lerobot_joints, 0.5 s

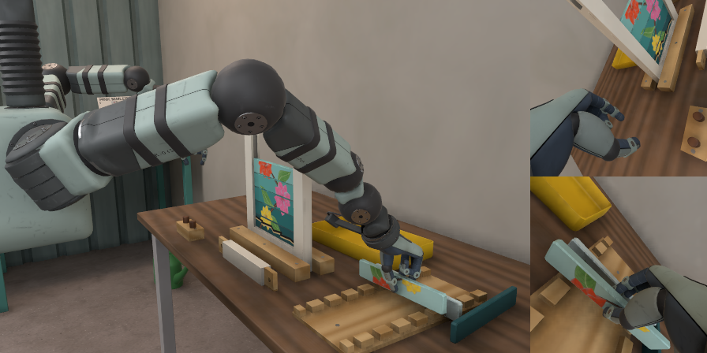R joints 120 43 27 87 22 5 -41, 607 -344 45, 3 1 -100, 100 -6 3, 5, tips 11 29 104, 20 47 106, 5 48 104, -9 36 47. L joints 160 65 31 117 49 -14 -68, 463 294 198, -1 0 -100, -87 50 1, 18, tips 13 -18 104, 13 -61 105, 5 -36 62, -8 -34 55. Torso joints 596. Base. Camera 21 -910 422, 47 86 -21, 87 -49 -3
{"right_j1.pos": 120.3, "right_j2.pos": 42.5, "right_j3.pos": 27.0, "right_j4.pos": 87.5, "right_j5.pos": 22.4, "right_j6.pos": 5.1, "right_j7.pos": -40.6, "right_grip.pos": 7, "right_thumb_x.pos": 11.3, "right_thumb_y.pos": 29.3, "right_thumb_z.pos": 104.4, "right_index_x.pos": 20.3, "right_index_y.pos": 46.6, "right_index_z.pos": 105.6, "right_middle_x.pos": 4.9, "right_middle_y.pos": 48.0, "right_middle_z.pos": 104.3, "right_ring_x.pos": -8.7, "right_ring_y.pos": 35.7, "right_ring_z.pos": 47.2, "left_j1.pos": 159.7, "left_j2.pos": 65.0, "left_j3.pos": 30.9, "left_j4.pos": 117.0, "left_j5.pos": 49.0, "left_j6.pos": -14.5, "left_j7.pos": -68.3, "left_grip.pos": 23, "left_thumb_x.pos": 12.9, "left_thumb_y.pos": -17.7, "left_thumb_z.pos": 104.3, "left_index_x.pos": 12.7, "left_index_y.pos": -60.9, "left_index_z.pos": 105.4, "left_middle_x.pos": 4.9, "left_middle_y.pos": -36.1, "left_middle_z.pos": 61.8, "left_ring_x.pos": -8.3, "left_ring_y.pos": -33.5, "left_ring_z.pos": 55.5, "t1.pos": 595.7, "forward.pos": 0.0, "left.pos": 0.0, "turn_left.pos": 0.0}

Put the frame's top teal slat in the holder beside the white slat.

{"right_j1.pos": 117.3, "right_j2.pos": 42.1, "right_j3.pos": 26.9, "right_j4.pos": 86.4, "right_j5.pos": 20.1, "right_j6.pos": 6.3, "right_j7.pos": -40.7, "right_grip.pos": 0, "right_thumb_x.pos": 13.4, "right_thumb_y.pos": 40.6, "right_thumb_z.pos": 101.1, "right_index_x.pos": 18.8, "right_index_y.pos": 39.8, "right_index_z.pos": 103.2, "right_middle_x.pos": 4.7, "right_middle_y.pos": 43.1, "right_middle_z.pos": 101.8, "right_ring_x.pos": -8.7, "right_ring_y.pos": 35.3, "right_ring_z.pos": 47.9, "left_j1.pos": 159.7, "left_j2.pos": 65.0, "left_j3.pos": 30.9, "left_j4.pos": 117.0, "left_j5.pos": 49.0, "left_j6.pos": -14.5, "left_j7.pos": -68.3, "left_grip.pos": 23, "left_thumb_x.pos": 12.9, "left_thumb_y.pos": -17.4, "left_thumb_z.pos": 104.5, "left_index_x.pos": 13.1, "left_index_y.pos": -60.4, "left_index_z.pos": 105.9, "left_middle_x.pos": 4.8, "left_middle_y.pos": -36.4, "left_middle_z.pos": 61.2, "left_ring_x.pos": -8.2, "left_ring_y.pos": -33.5, "left_ring_z.pos": 55.0, "t1.pos": 595.7, "forward.pos": -0.1, "left.pos": 0.0, "turn_left.pos": 0.0}
